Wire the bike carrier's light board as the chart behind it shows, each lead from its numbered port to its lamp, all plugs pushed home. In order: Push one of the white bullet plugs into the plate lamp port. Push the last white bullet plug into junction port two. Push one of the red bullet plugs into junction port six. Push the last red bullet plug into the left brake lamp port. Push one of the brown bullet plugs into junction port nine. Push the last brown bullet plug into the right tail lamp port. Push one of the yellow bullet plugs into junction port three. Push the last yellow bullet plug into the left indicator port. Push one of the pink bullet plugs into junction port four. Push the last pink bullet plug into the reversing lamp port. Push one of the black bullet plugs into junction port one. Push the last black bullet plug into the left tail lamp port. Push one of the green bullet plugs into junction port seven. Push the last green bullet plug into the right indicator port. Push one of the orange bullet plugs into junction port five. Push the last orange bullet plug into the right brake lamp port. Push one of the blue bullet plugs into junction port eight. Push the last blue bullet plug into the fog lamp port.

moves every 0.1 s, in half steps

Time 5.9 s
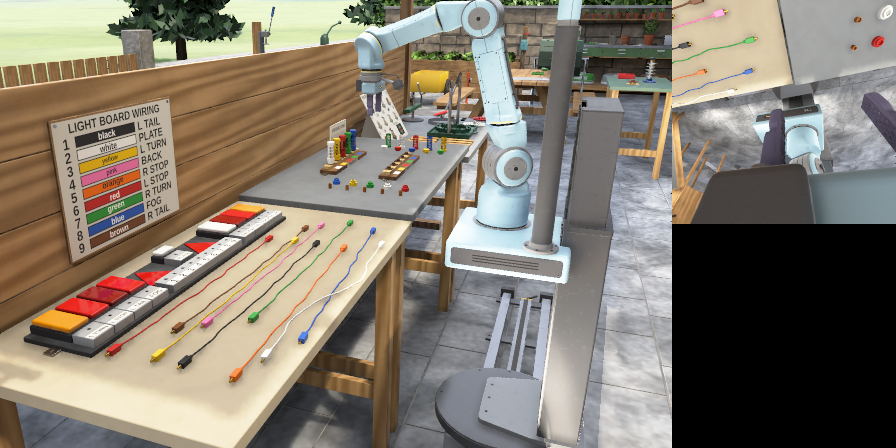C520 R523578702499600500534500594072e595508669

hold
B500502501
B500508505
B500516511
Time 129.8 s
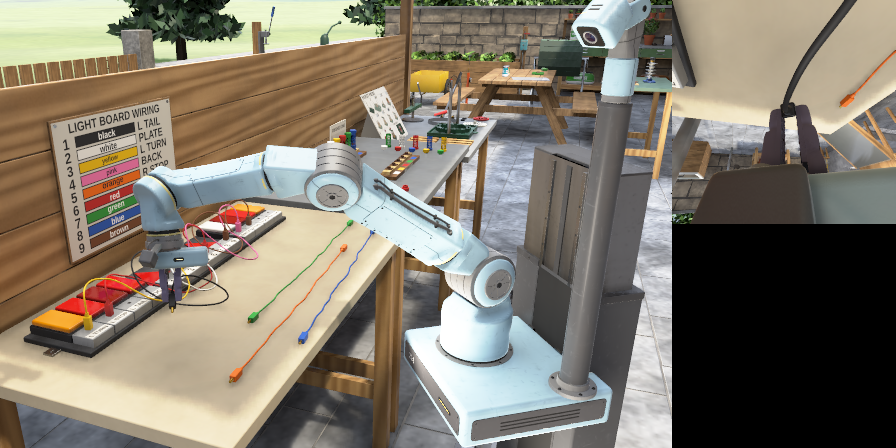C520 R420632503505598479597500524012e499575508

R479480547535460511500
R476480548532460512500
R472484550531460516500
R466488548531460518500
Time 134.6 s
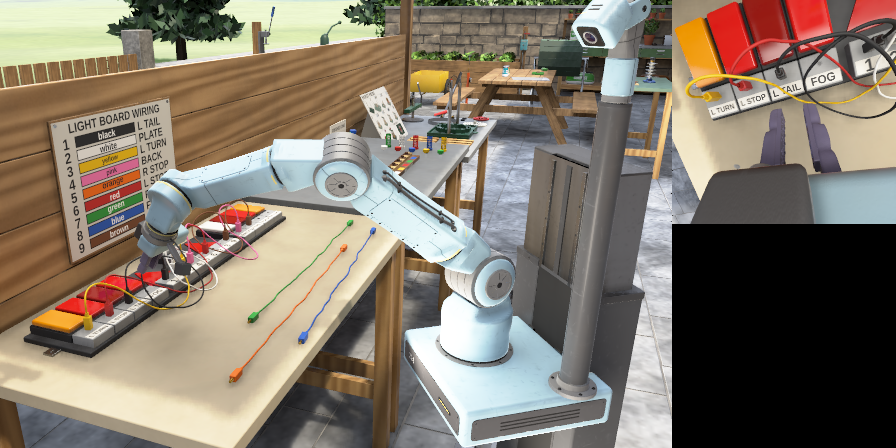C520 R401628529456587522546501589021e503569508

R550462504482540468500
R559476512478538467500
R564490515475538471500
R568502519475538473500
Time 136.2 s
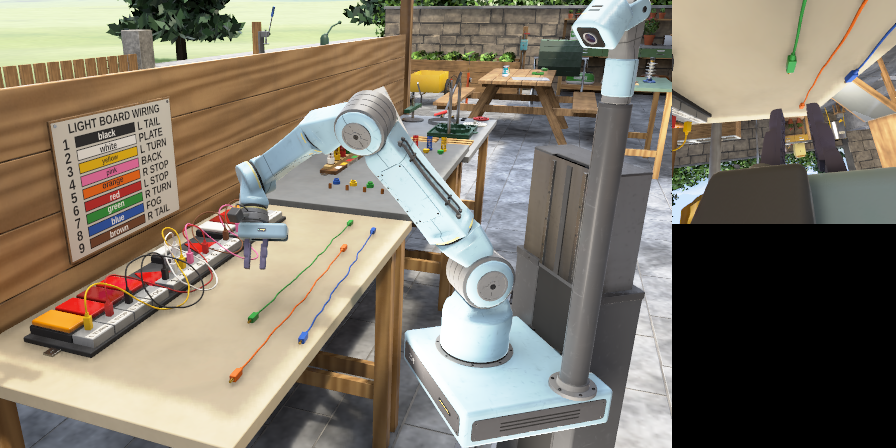C520 R454635543495582442600501493022e514554530

R528544501465536503500
R516552493466534506500
R504552491475528505500
R498540491483518503500
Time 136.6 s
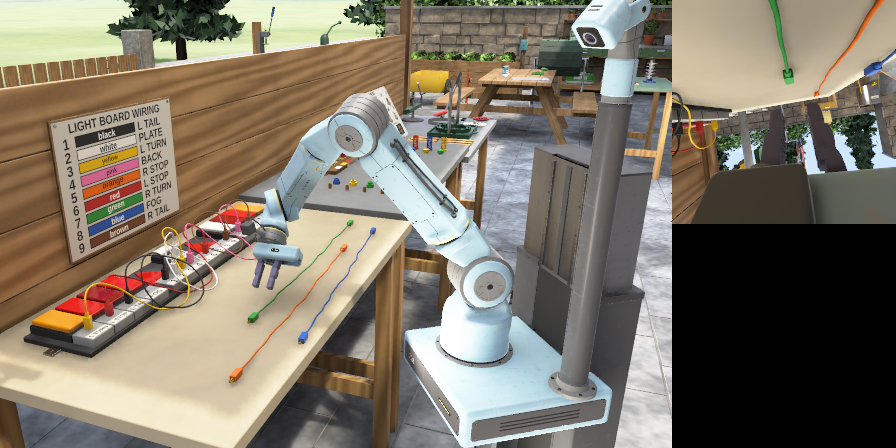C520 R456646541478567429596500471022e511556535

R497526493491508502500
R498510498498502502500
hold
R502500500500500500500
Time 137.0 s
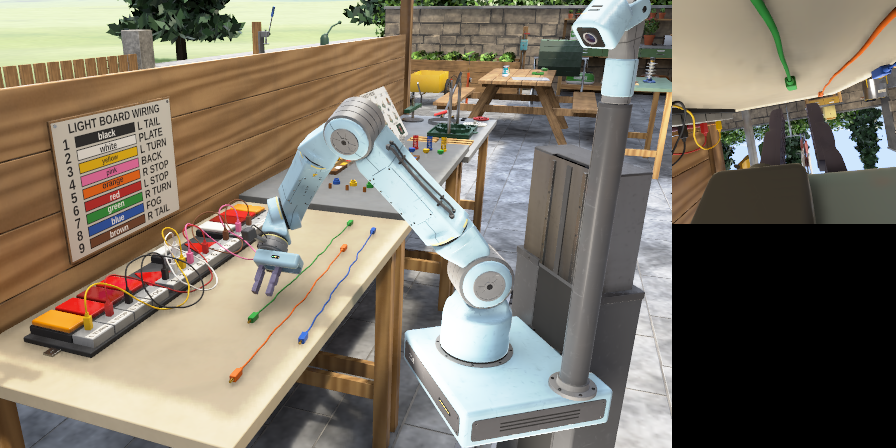C520 R456648541476565428595500468022e509558536

hold
R500500500
R497504495
R496512489
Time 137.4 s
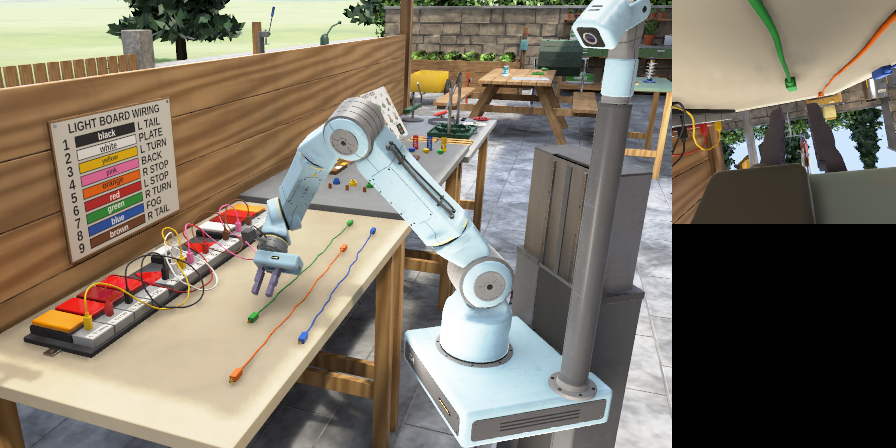C520 R456648540476564427595500468022e508558536

R494520480
R491526472
R490526469e480518476
R490524469
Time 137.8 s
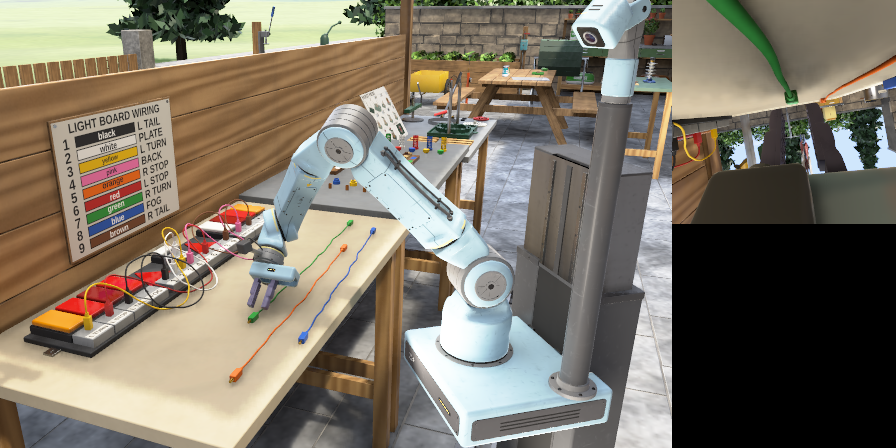C520 R454654534476564427595500468022e505561532

R492520476
R495512485
R499506494500500500478
R503504496
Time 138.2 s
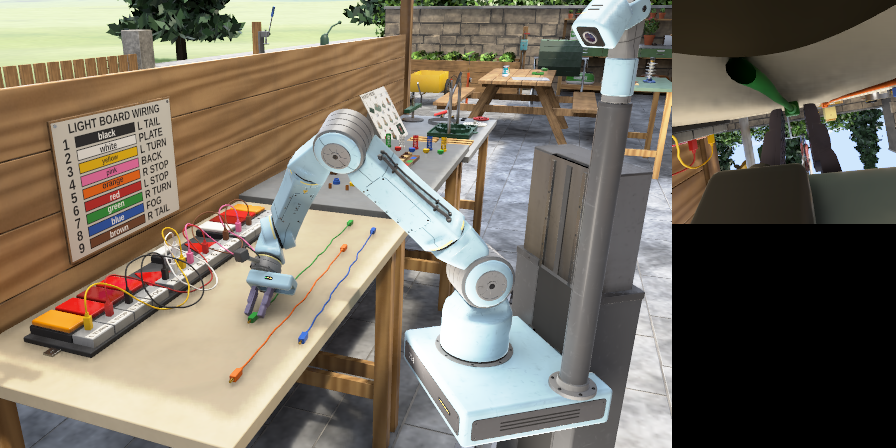C520 R453656531476564427595500468014e504563530

R504500499
hold
R502500500
hold
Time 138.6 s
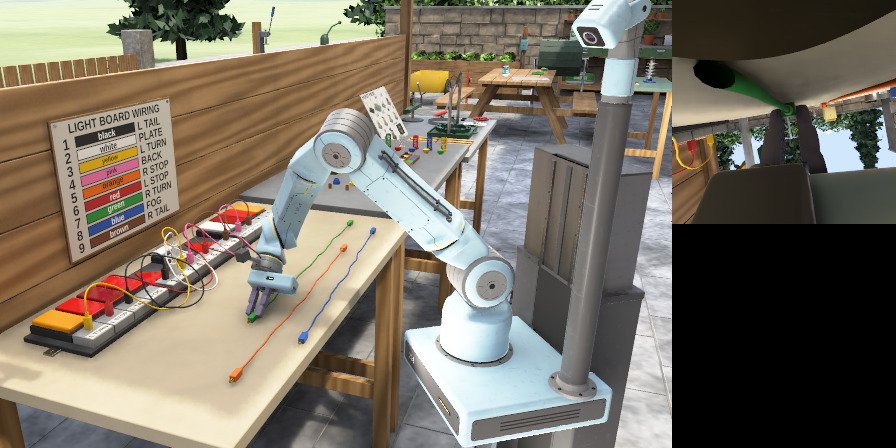C520 R454656531476564427595500468012e504563530

R500500500
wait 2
R500486502504496499500
R499468504509492498500
R500450512517482495500
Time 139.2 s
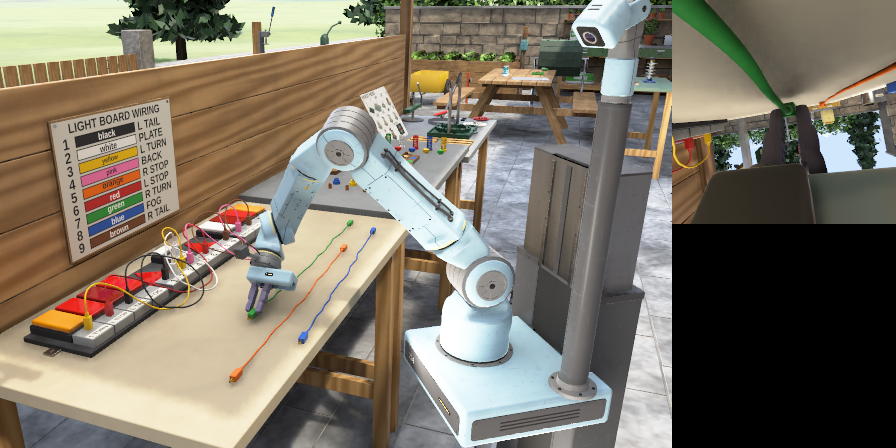C520 R454653531479567429596500471012e506561529

R495440526528472493500
R487440544536464495500
R483450558538462495500
R476460569539462497500
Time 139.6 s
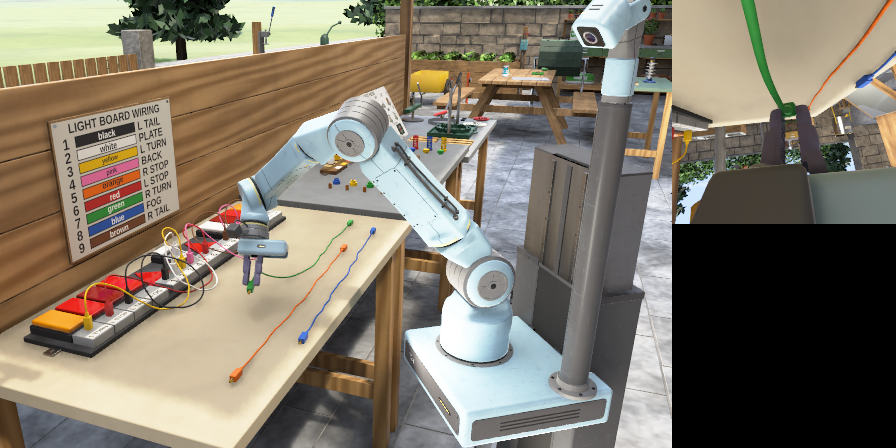C520 R451641540497583445600501496012e510557529

R476464571539462499500
R473468574538462503500
R471472576537462507500
R468474579539462510500
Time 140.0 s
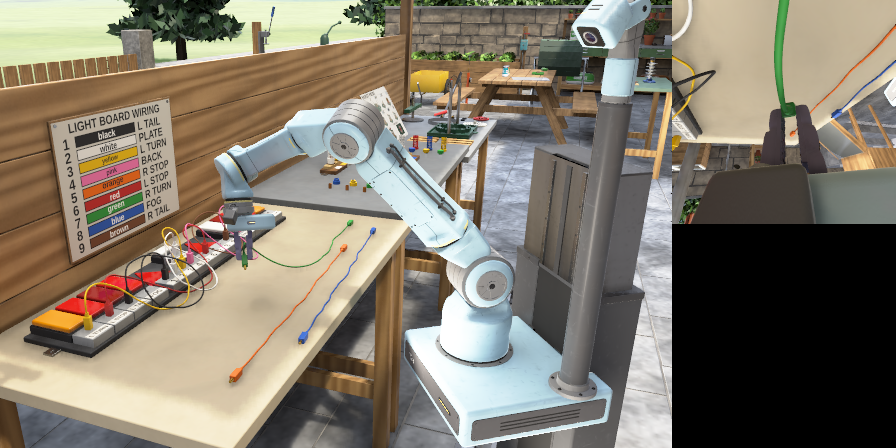C520 R446633557507596471597501524012e508559531

R468476579538462512500
R468480581536462515500e491510502
R465484583535460517500
R463488583535460521500
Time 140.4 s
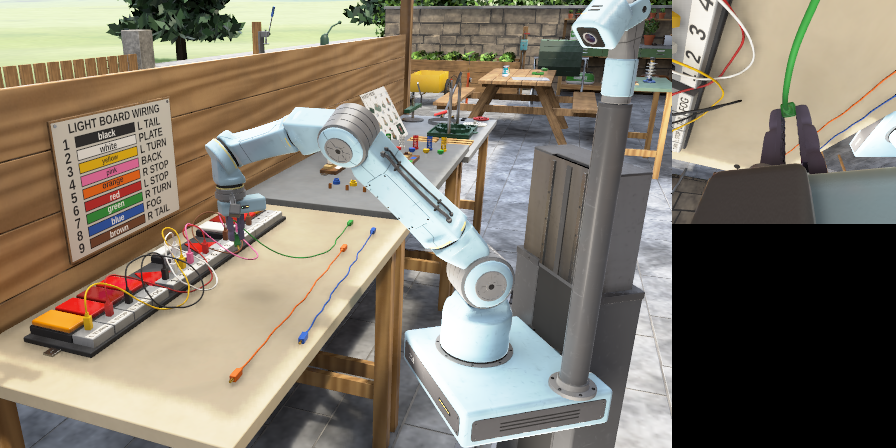C520 R438629574500600500586500551012e506561533

R461490582532462525500
R461494582530462526500
R460498582529462528500
R460504580527462530500
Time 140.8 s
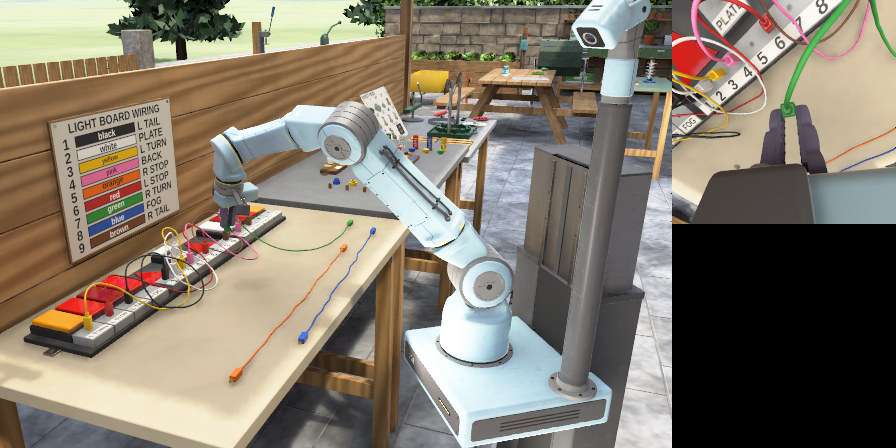C520 R429627592479596519568500574012e506560538

R459510575524460531500
R460522570522460533500
R462534560518464534500
R467546542513472529500
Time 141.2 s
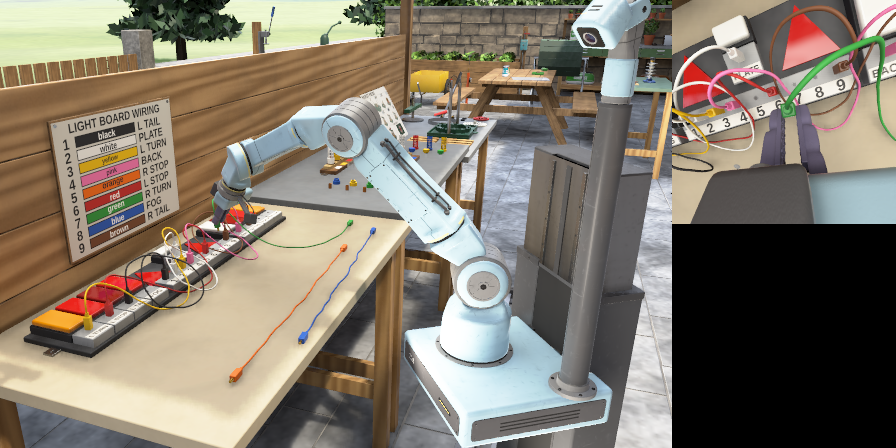C520 R420631607451584523544500590012e508560551

R475552526510478522500
R486542509506488513500
R493530503501496506500
hold
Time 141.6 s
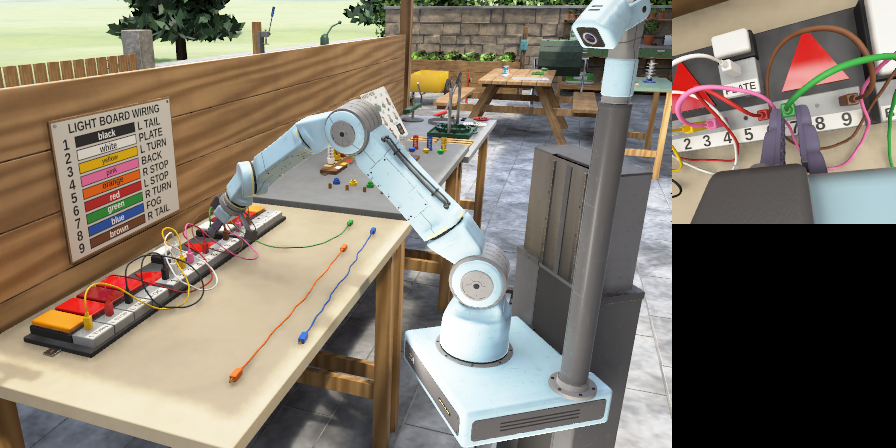C520 R416639610440577522534500594012e508562562

R500508500
hold
hold
R502510500502500500500
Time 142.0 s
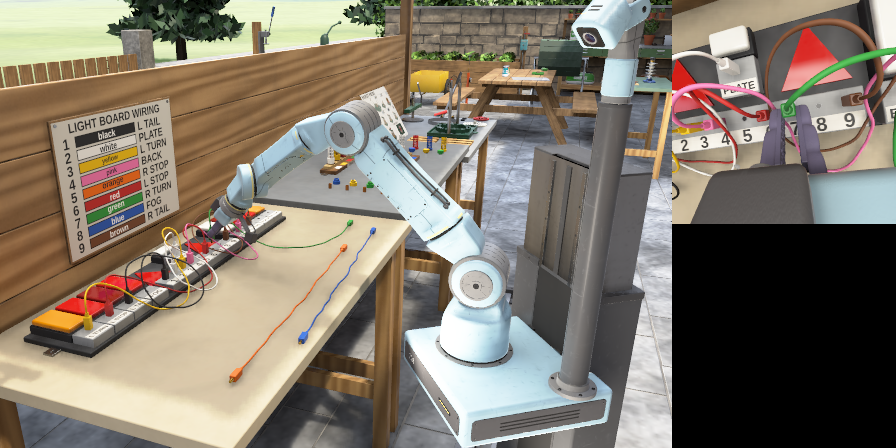C520 R416640610439577522534500594012e508562562

R502518500504498503500
R502520500
R500520498
R500522498
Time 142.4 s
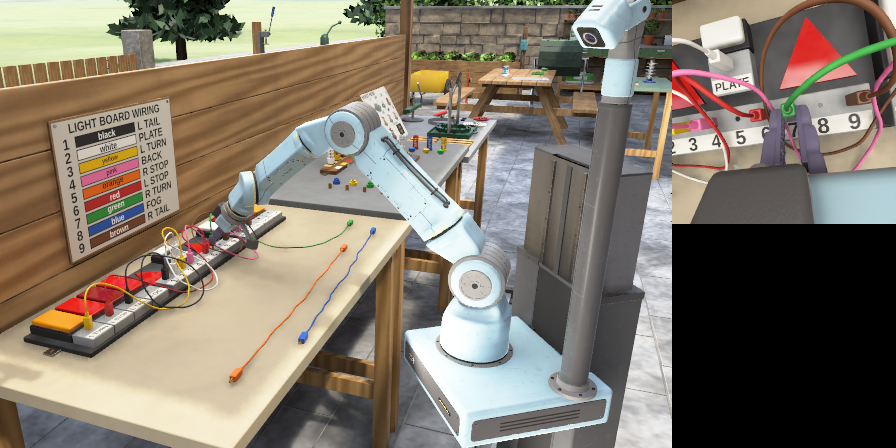C520 R416644610438575522533499594012e508563565

R500524500
R500528500
R500532500
R500526500
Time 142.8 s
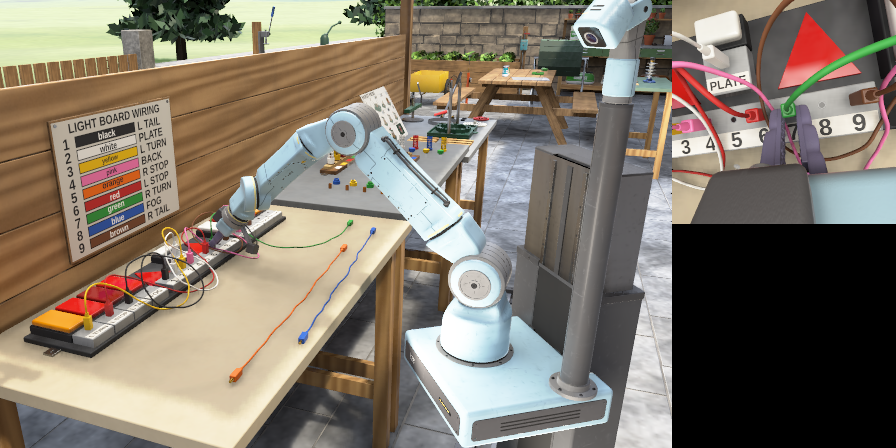C520 R416646610437574523533499594012e508564567

R500524500
R500514500
R500502500
R500500500
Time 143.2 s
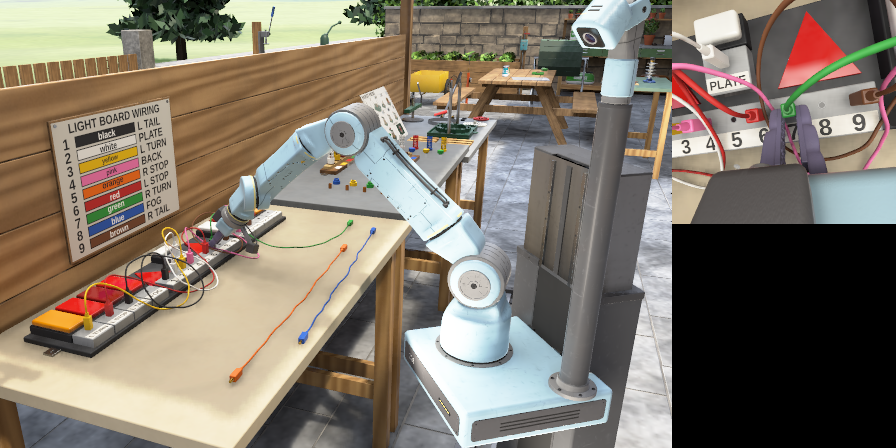C520 R416646610438575522533500594012e508564567

hold
hold
R500500500500500498510
R500500500500500498507
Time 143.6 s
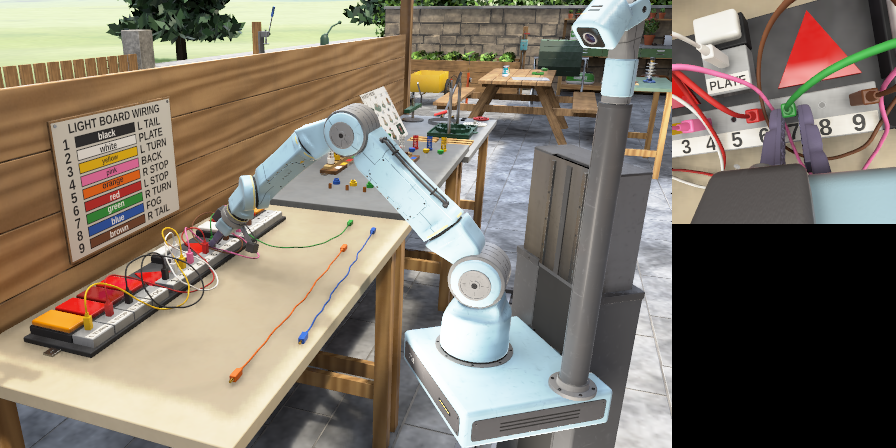C520 R416646610439576522533499594018e508564566

R500500500500500500500
hold
R502498498
R505494495
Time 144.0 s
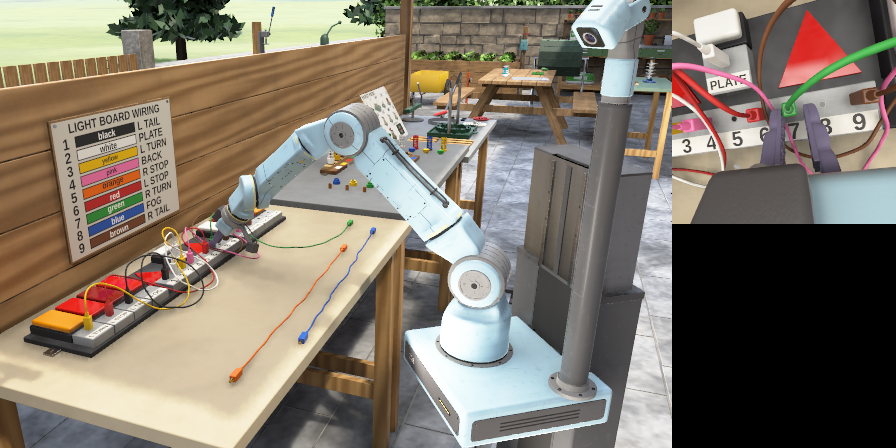C520 R417646610438576522533499594019e508564566

R508486491
R512480492
R520464492498498498500
R531444488497494493500
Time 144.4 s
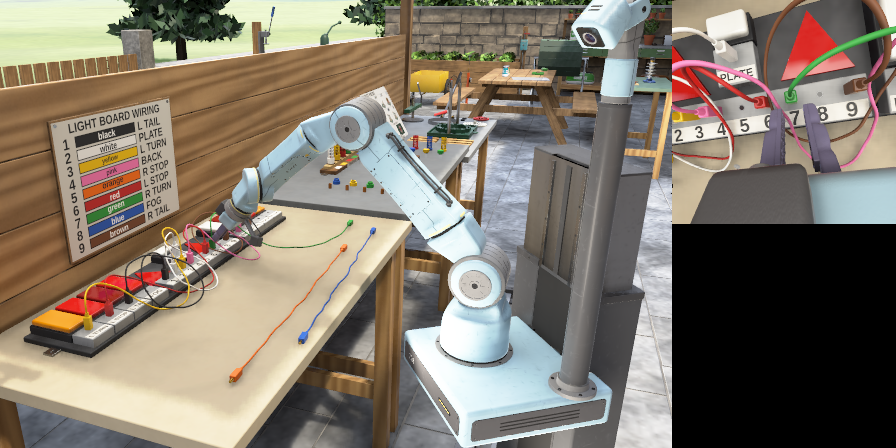C520 R420640608439577521532500595019e511560564

R537430487497484485503
R545426490494474476500
R552436504492468468500e525482499
R565450521493464462500e517492516
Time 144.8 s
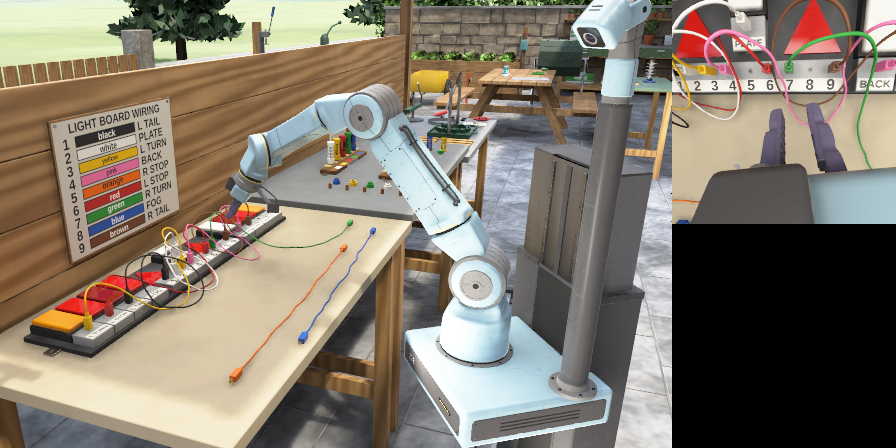C520 R431625608452588507513499599022e518554561

R573472535495462462500e510500531
R580490548497460463500
R581504555501460462500
R582512561503462462500
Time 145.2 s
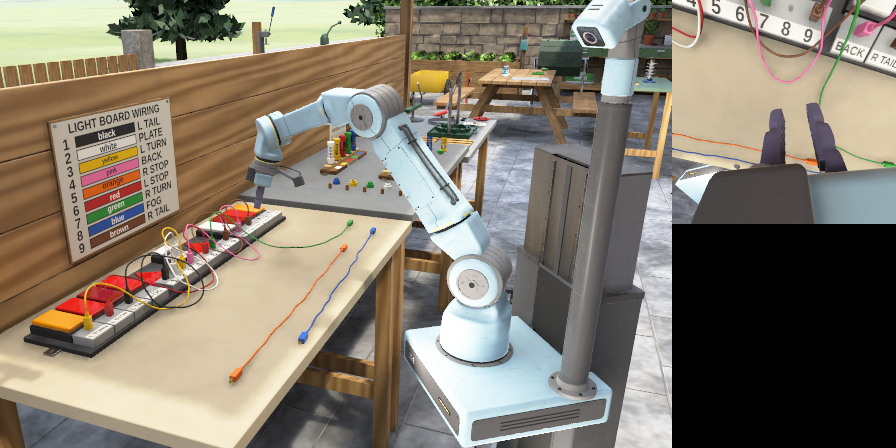C520 R448624618478598497483499599022e520555568

R580514560507462463500
R579516562509462463500
R579516564511462463500
R579516564515462466500
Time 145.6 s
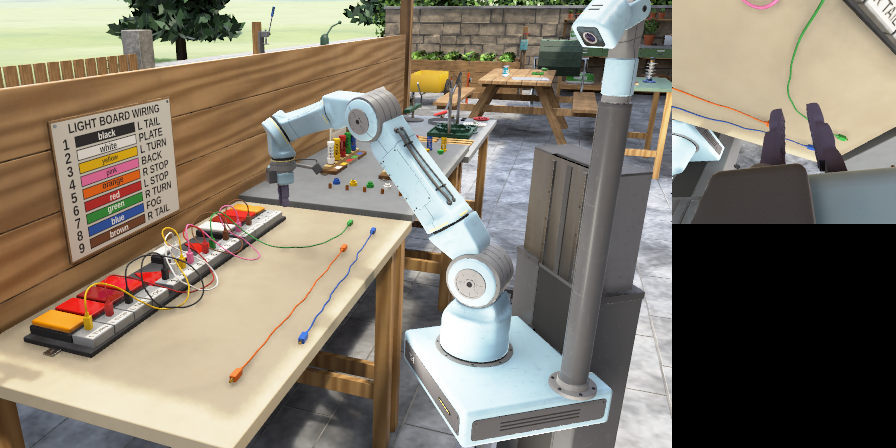C520 R465627632505600503456499590022e519558574

R581514565519460467500
R577512564521462467500
R577514566523462468500
R577516566524462470500
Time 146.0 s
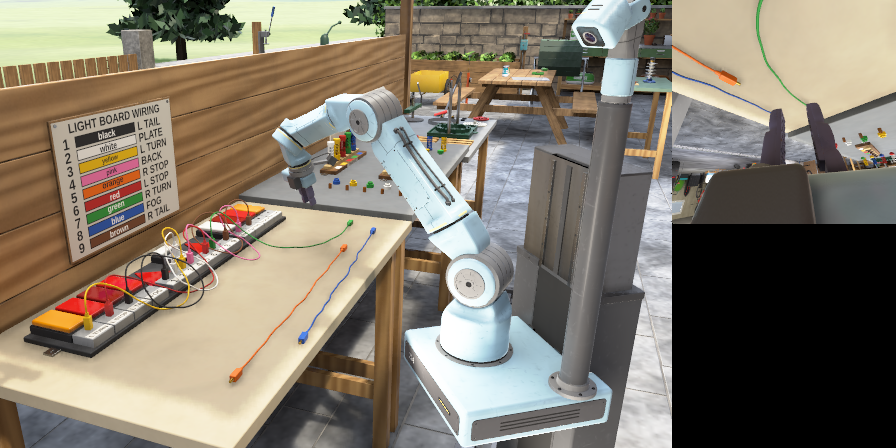C520 R482630647525594523432500573022e520558576

R575514566525462474500
R573516565527462477500
R572522567531462478500
R567530566532462480500
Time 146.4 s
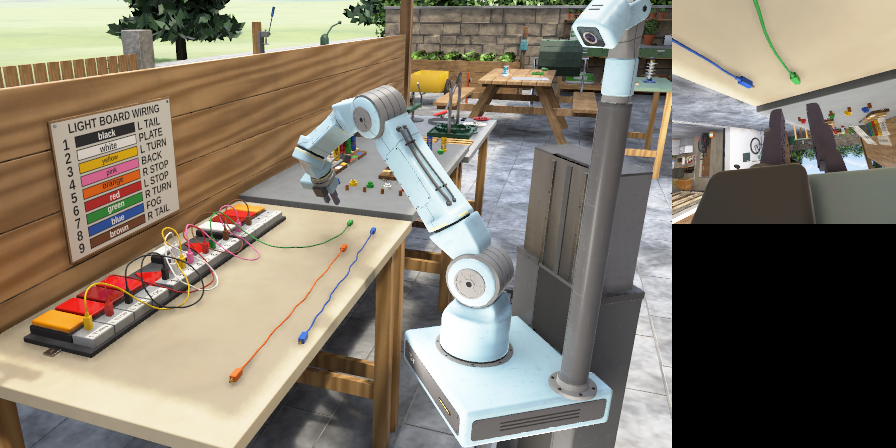C520 R498634662530581550414500551022e522556575

R554540559532464484500
R541556551531466486500
R524558535524472490500
R510550520515480495500
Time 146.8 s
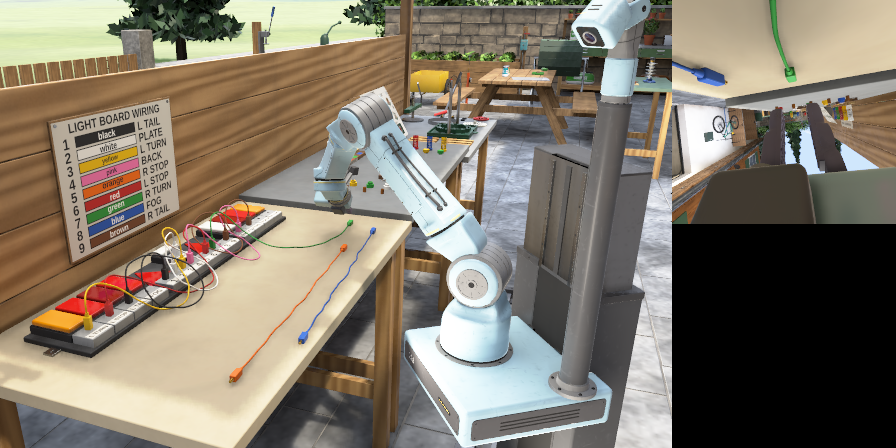C520 R506645672523567571405501531022e515561574

R504530511509490498500
R499514504
hold
hold
hold
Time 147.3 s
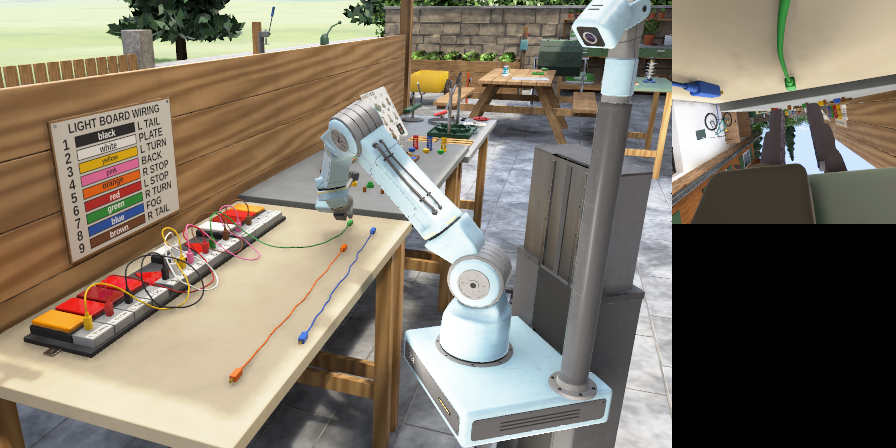C520 R506648672522565573404501528022e510565573

R502508509
R506516520
R509524528
R508526530
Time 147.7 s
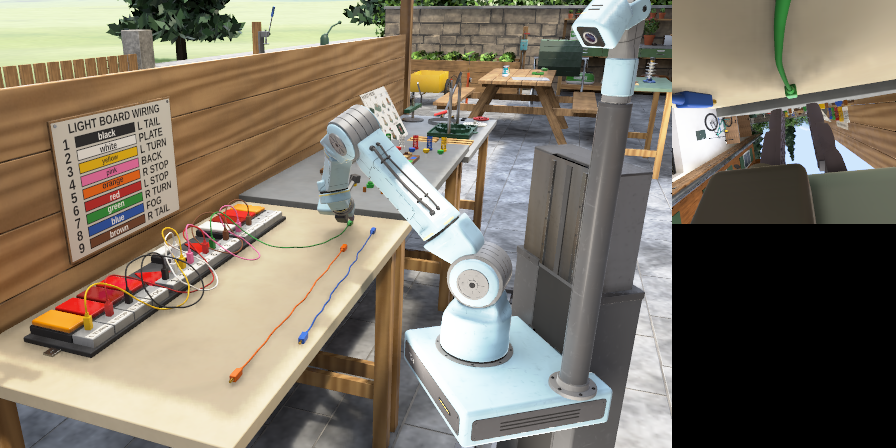C520 R507652677522565573404500528022e509568577

R510526531502500500500
R509524528
R504516519
R502510511500500500478
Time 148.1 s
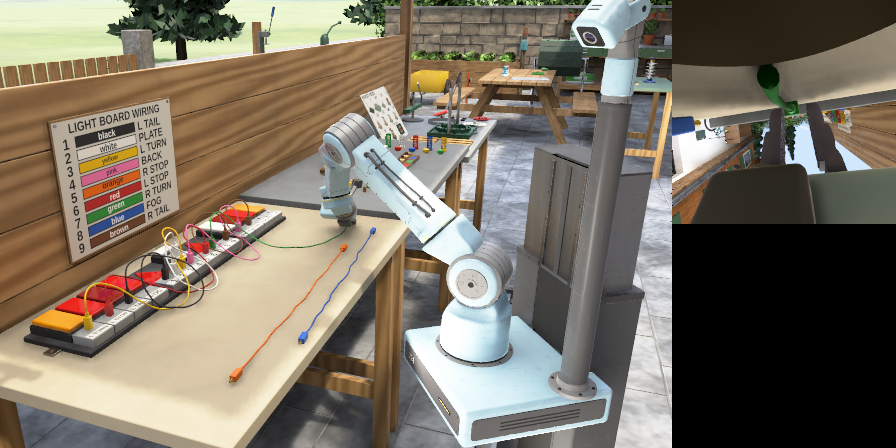C520 R509657682522564574404500528022e507573581

R499502504
R495500503
R496500501
hold
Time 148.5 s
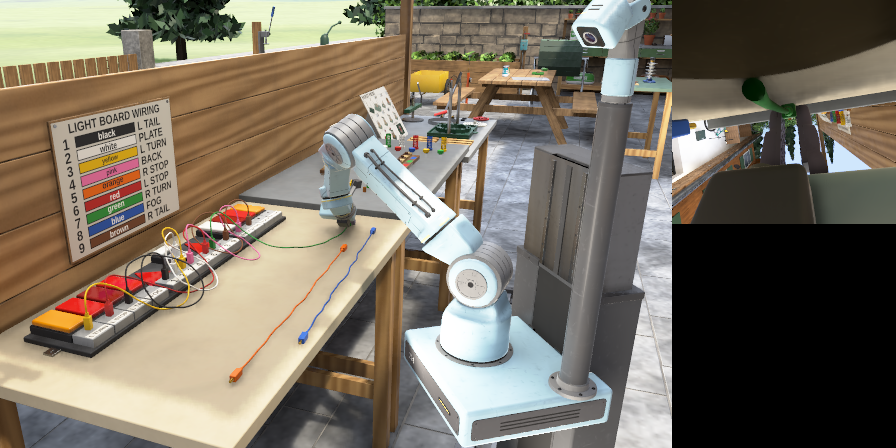C520 R508657682522564574404500528012e507574582

hold
hold
hold
R500488500496504501500
R500474500491512504500
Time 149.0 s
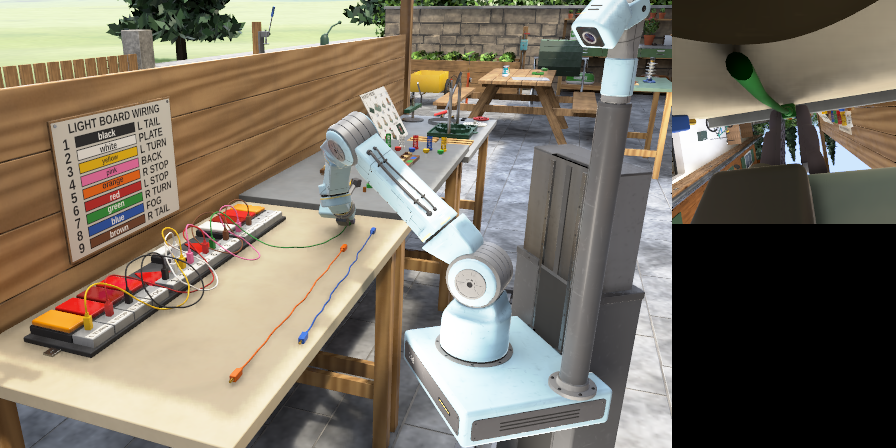C520 R508655682523566572405500531012e509572583

R500458498484524507500
R493452496475534511500
R481450494470538517500
R471454494470542519500
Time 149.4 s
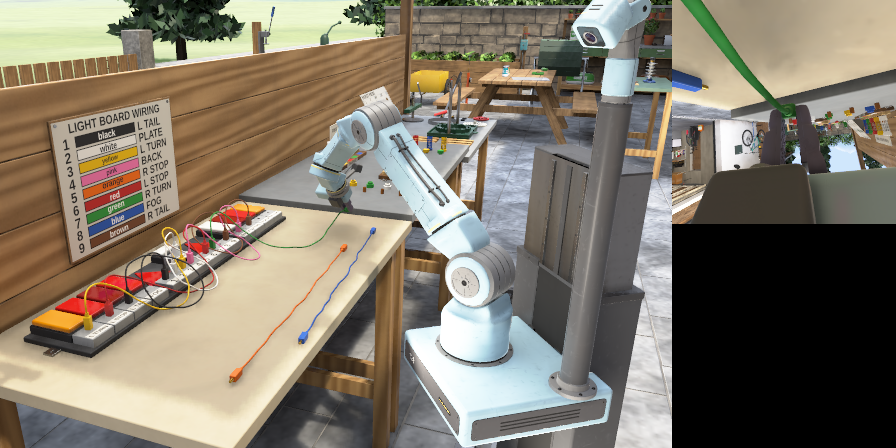C520 R505644681531580552415499553012e522566591

R461462492471542521500
R454466493471544523500
R456466487475542526500
R457470479477542526500
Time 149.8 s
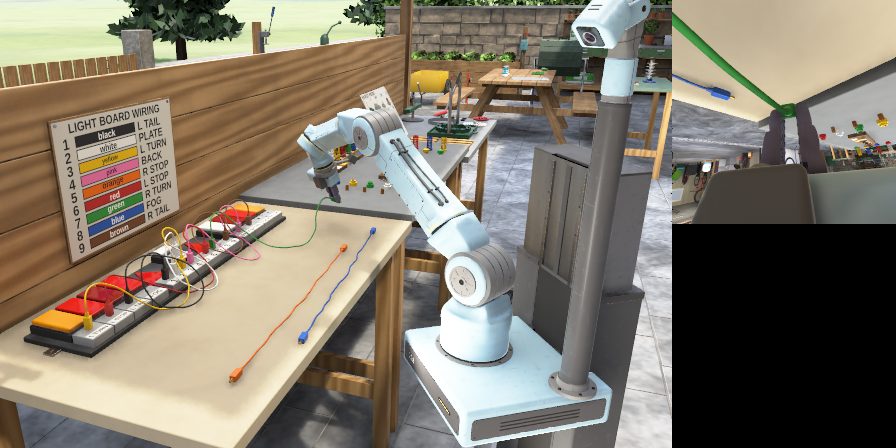C520 R496636679528593524437499577012e523571598

R463472472480542529500
R463474470482544529500
R461476468484544531500
R459480470488542532500
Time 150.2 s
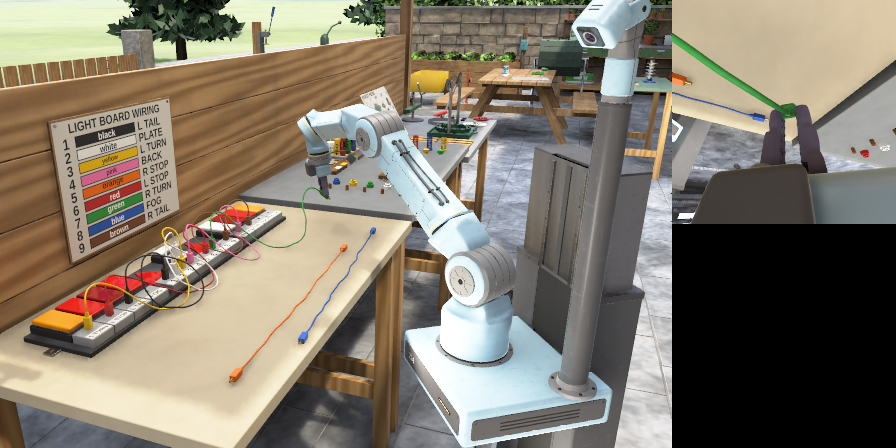C520 R487631672510599504465499594012e525573601

R454482477489542535500
R446484485493542535500
R440488494495544536500
R436492502499542535500
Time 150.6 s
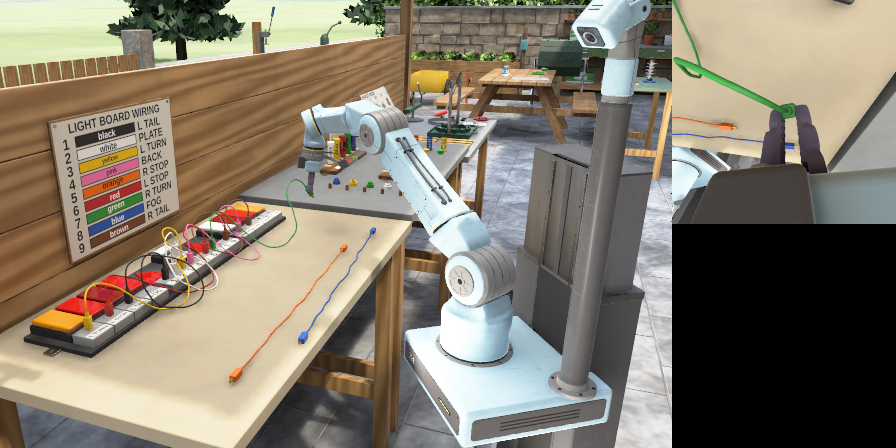C520 R475627669484599500497499600012e527571601

R430496513501544535500
R427502520503542535500
R423506528508542534500
R420512535512542535500
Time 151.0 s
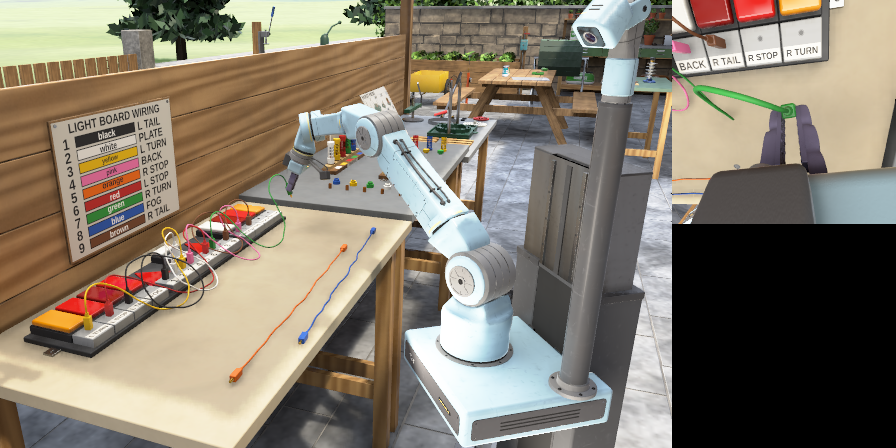C520 R459628674461592511528500596012e525573601

R422522542516542534500
R428534545516542532500
R443542542515536525500
R457546534513528519500
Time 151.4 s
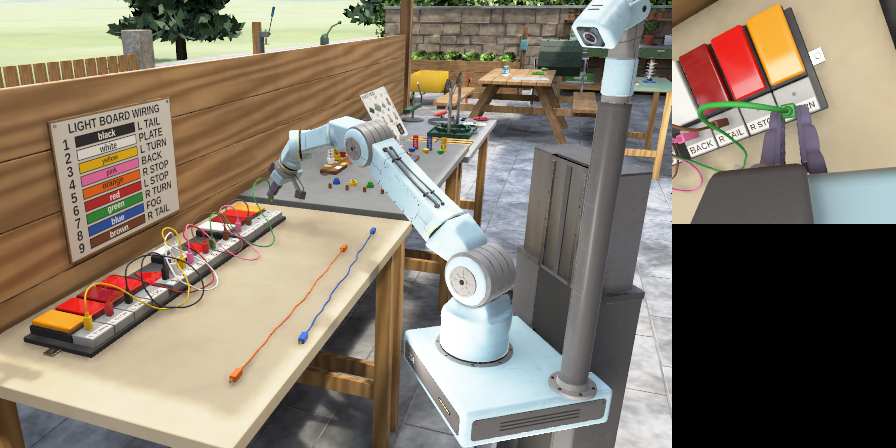C520 R445635683449580532554500584012e519579601

R475536524510516512500
R486526511505506505500
R497512504
hold
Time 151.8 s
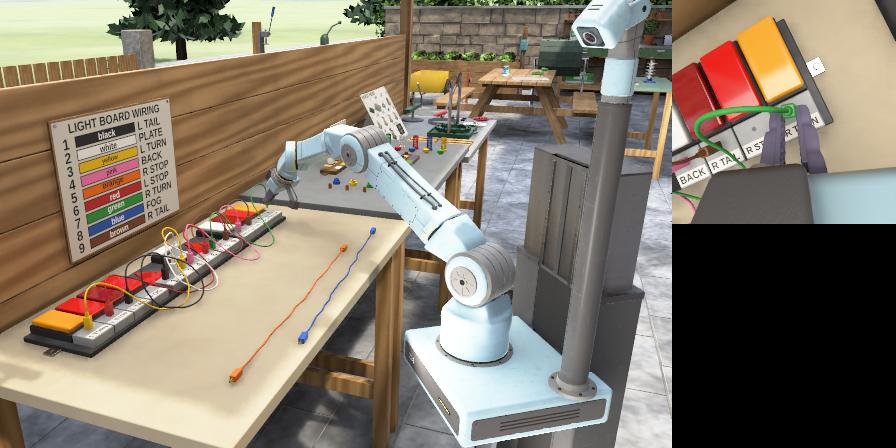C520 R442640685448577537558500581012e516582602

R500500500
hold
R500502500
R500510500
R500518502502500502500
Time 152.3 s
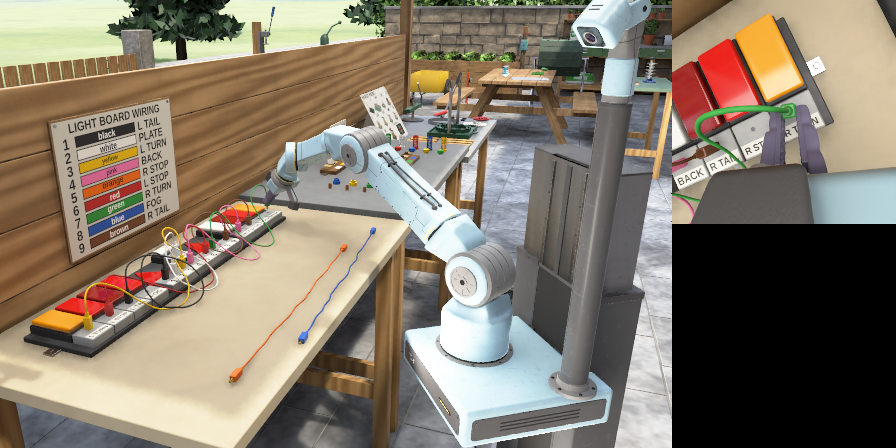C520 R442641685448577537558500581012e516583602

R500520502
R502518502
R500522500
R500526500
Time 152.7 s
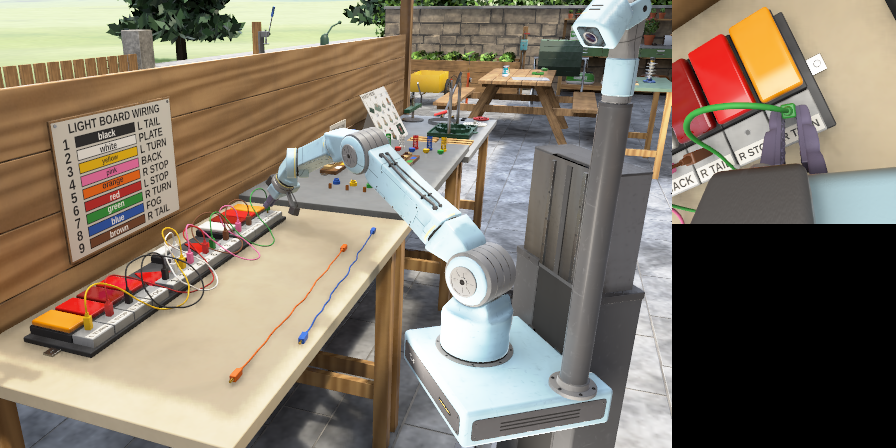C520 R443644685447575539558500581012e516584603

R500532500
R500540500
R498540502
hold
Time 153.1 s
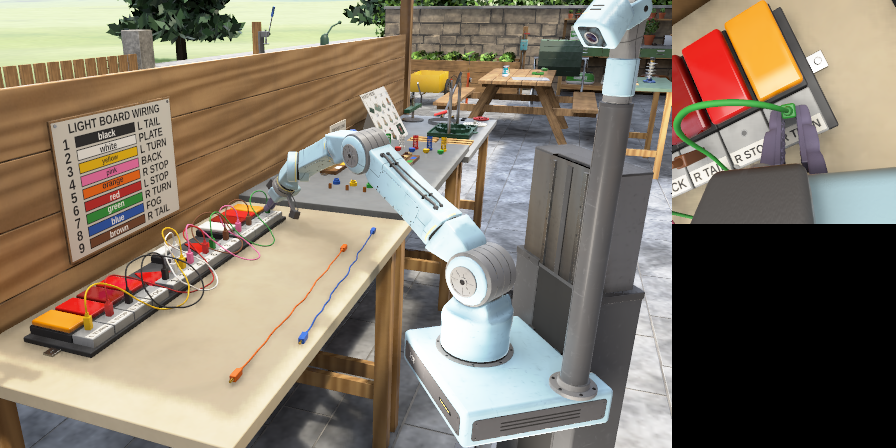C520 R443646685446575539558500581012e516584604

R498512502
R498502502
R498500502
hold
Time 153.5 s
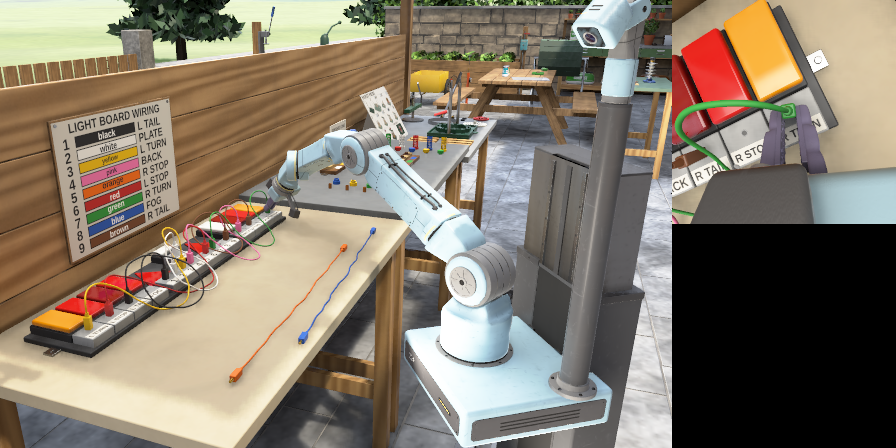C520 R443646685447576538558500581012e516584604

hold
R498500500500500500510
R498500500500500500507
hold
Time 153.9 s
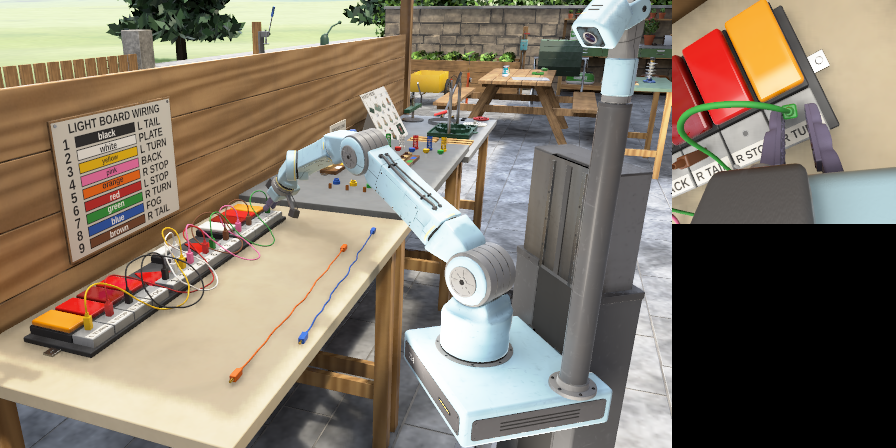C520 R442646685447576538558500581019e516584604

hold
R502498498
R503494494
R506486491
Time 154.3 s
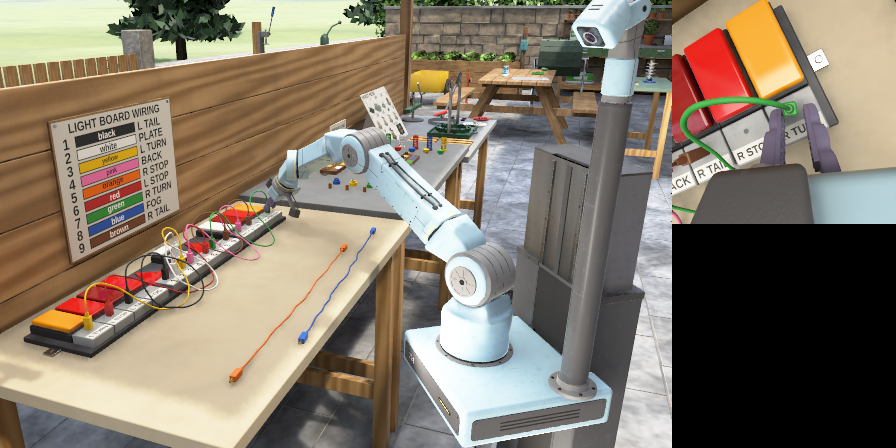C520 R443645685447576538558500581019e516584603

R508480489
R517462485498502498500
R529440479497504495500
R533422466494510491503
